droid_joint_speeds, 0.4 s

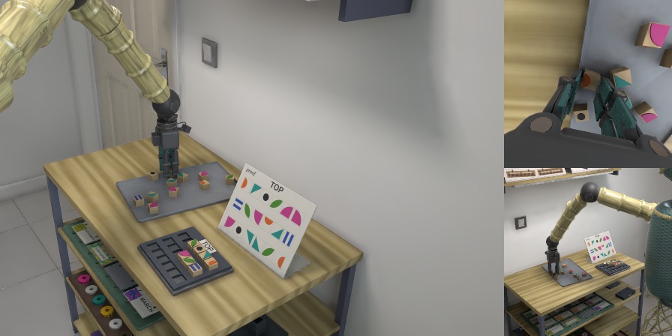R joints 113 -14 -13 82 -149 35 27, 847 -183 34, 1 0 -100, -71 -70 -1, 34. Torso joints 701. Base. Camera -412 -933 825, 83 30 -47, 36 -93 4

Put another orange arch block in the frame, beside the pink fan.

[0.01, 0.00, 0.00, 0.01, 0.00, 0.01, 0.00, 0.87, 0.000, 0.000, 0.000, 0.000]
